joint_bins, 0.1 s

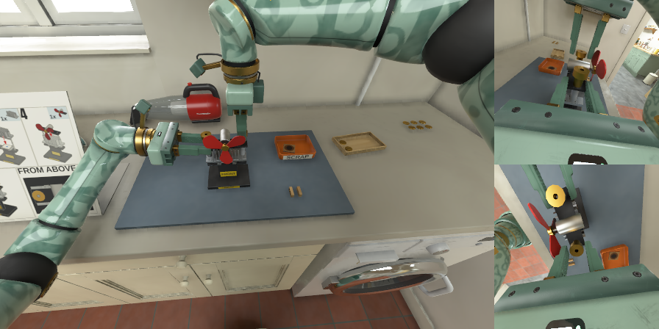R joints 121 10 -104 76 -99 104 -55, 519 -24 1091, 0 -1 -100, 100 -9 0, 31. L joints 46 28 -27 91 -91 82 -84, 519 65 1053, 1 -99 -14, -100 -1 1, 32. Torso joints 314. Base. Head -5 46. Camera 156 -6 1351, 69 -6 -72, -8 -100 0

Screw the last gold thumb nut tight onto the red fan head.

129 128 127 128 130 127 83 73 128 128 128 128 128 128 128 0 128 128 128 128 128 128
